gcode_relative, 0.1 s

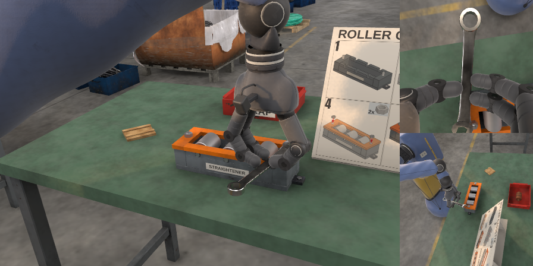R 703 -330 947, 1 0 -100, -11 99 0, 10, tips 0 -17 159, 15 15 161, -15 16 160. Base. Camera 212 -724 1306, 59 69 -42, 73 -68 -8

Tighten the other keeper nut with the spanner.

G91 G1 X-4.0 Y6.0 Z-4.3 A0.1 B0.1 C0.2 S0.0
